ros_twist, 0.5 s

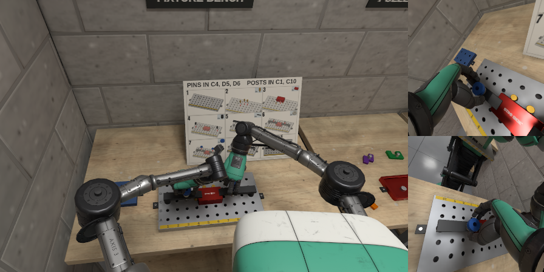R 484 -37 95, 1 0 -100, -90 44 -1, 39, tips 14 20 124, 24 73 125, 7 74 125, -10 41 66, -21 39 60. L 483 143 95, 0 0 -100, -43 -90 0, 39, tips 15 -19 125, 24 -73 126, 7 -74 125, -10 -41 66, -21 -39 60. Base. Camera -23 166 888, 69 -11 -71, -11 -99 4

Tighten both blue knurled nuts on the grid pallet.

right_twist: {linear: {x: 0.000, y: 0.000, z: 0.000}, angular: {x: 0.00, y: 0.00, z: 0.00}}
right_gripper: {position: 0.030}
right_thumb: {thumb_x: 0.002, thumb_y: 0.010, thumb_z: 0.000}
right_index: {index_x: 0.000, index_y: -0.010, index_z: 0.000}
right_middle: {middle_x: 0.001, middle_y: -0.010, middle_z: 0.000}
right_ring: {ring_x: 0.000, ring_y: 0.000, ring_z: 0.000}
right_little: {little_x: 0.000, little_y: 0.000, little_z: 0.000}
left_twist: {linear: {x: 0.000, y: 0.000, z: 0.000}, angular: {x: 0.00, y: 0.00, z: 0.00}}
left_gripper: {position: 0.028}
left_thumb: {thumb_x: 0.000, thumb_y: -0.014, thumb_z: 0.000}
left_index: {index_x: -0.001, index_y: 0.012, index_z: 0.000}
left_middle: {middle_x: 0.000, middle_y: 0.009, middle_z: 0.000}
left_ring: {ring_x: 0.000, ring_y: 0.000, ring_z: 0.000}
left_little: {little_x: 0.000, little_y: 0.000, little_z: 0.000}
cmd_vel: {linear: {x: 0.000, y: 0.000}, angular: {z: 0.000}}
